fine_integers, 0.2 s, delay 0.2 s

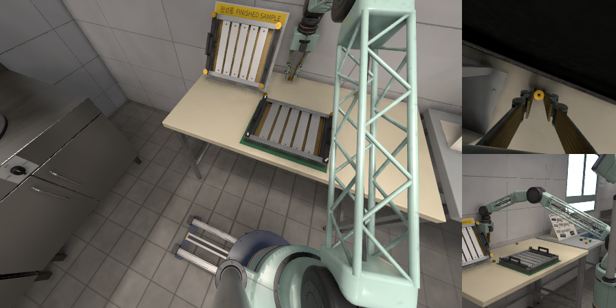R 1037 253 28, 0 0 -100, 24 -97 0, 28. Base. Camera 43 236 634, 47 20 -86, 39 -92 0
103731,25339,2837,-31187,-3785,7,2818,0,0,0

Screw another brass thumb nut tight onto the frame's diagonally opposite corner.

103181,25330,3830,-31135,-4193,1,1587,0,-10,0
